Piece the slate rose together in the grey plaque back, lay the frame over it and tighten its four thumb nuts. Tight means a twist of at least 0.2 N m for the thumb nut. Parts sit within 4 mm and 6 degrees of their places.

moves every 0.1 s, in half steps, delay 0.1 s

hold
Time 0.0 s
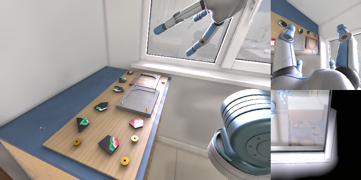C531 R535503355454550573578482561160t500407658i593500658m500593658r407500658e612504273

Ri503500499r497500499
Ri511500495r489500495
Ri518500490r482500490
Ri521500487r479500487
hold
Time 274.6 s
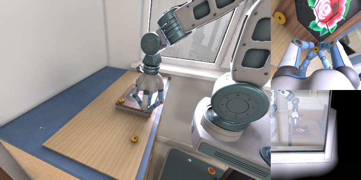C531 R517583357500600500595500469022t500479655i520500657m500520656r479500657e567478323

R498500501500386500500e498502495
R500500500501382502500t500501500
R502500499501382502500
R499500503500382500500
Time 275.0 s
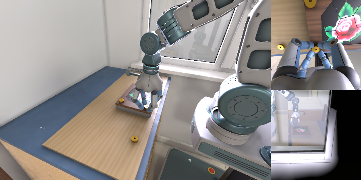C531 R516583357500600500585501552024t500478655i522500656m500522656r478500656e566478323

R500500500500382500500t500501500
R502500499500382500500
R501500502500382500500
R500500500500382500500
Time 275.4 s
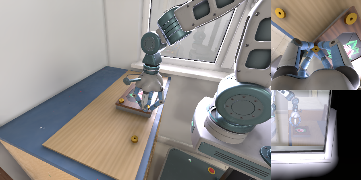C531 R516583357500600499515501599024t500479655i522500656m500521656r478500656e566478323

R500500500501382502500
R501500502500390500500
R500500500500430500500
R500500500500474500500t500502499
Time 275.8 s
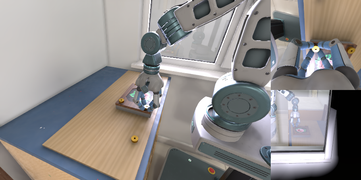C531 R516583357500600500445500584024t500479655i522500656m500521656r478500656e566478323

hold
hold
R501500502500502500500t500495502i498500501m500498501r502500501
R501500502500504500500
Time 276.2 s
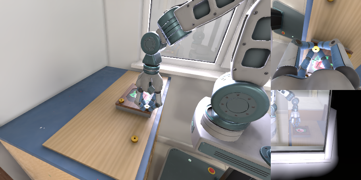C531 R516583357500600499436500577023t500479655i522500656m500521656r478500656e566478323

R500502500500504500500t500495502i502500501m500498501r503500501
R500502500500504500500t500501500i496500498m500497498r504500498
R500500500500504500500t500509497i486500493m500488494r513500493
R500500500500508500500t500515493i477500487m500479488r521500487
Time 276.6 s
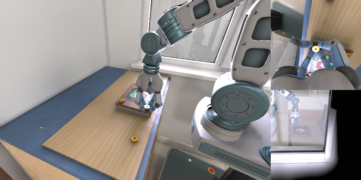C531 R516583357500600500438500578027t500474657i522500657m500520657r480500657e566478324

R500500500500520500500t500513494i477500487m500479488r522500487
R500500500500534500500i477500487
R500498500500542500500t500510495
R500498500500544500500
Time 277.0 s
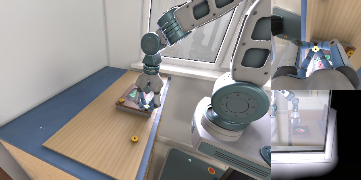C531 R516583357500600500453500588019t500479655i519500656m500518655r482500656e566478324

R500500500500546500500
R501500497500544500500
R501500497500532500500
R500500496500522500500t500513494i479500488m500483490
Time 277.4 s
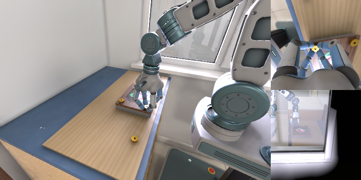C531 R516583357500600500482500598019t500478655i519500656m500516655r481500656e566478324

R500500496499516498500
R500500496498514501500
R499500498498514501500
R499500498500518500500
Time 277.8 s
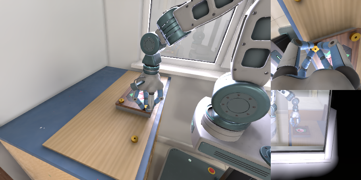C531 R516583357500600500493500600019t500479655i519500656m500517655r481500656e566478324

R499500498500528500500
R499500498500538500500
R499500498500542500500
R499500498500542500500
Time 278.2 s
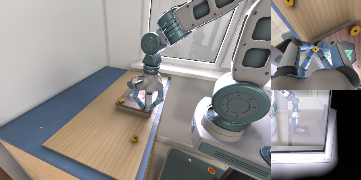C531 R516583357500600500515500599019t500479655i519500656m500517655r481500656e566478324

R499500498500534500500
R499500498500522500500
R499500498500516500500
R499500498498516501500
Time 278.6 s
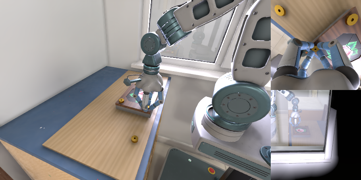C531 R517583357500600500535500594019t500479655i519500656m500517655r481500656e566478324

R497500499498516501500
R497500499500516500500
R499500498500526500500
R499500498500538500500t500510495m499481489r522500487
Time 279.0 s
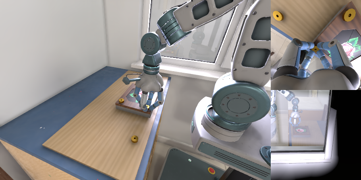C531 R517583357500600500546500589019t500479655i519500656m500517655r481500656e566478324

R497500499500544500500
R497500499500544500500
R499500498500544500500
R497500499500544500500
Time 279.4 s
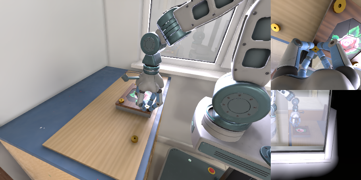C531 R517583357500600499568500573020t500479655i519500656m500518655r481500656e566478324

R497500499501534502500t500512495m499482490
R497500499501522502500
R497500499500516500500t500511495m499482490
R497500499500514500500m499481490
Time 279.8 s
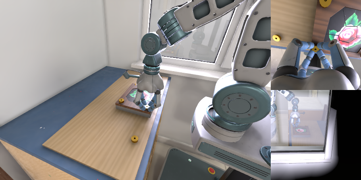C531 R517583357500600500584500554019t500479655i519500656m500517655r481500656e566478323

R498500501500514500500m499481489
R498500501500518500500m499481489
R498500501500528500500m498481489
R498500501500536500500m498481489
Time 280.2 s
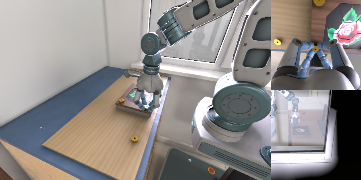C531 R517583357500600500589500545019t500479655i519500656m500518655r481500656e566478324

R498500501501532502500m498481489r523500487
R497500499501522502500m498481489r522500487
R496500500500518500500m498481489
R496500500500516500500m498482490
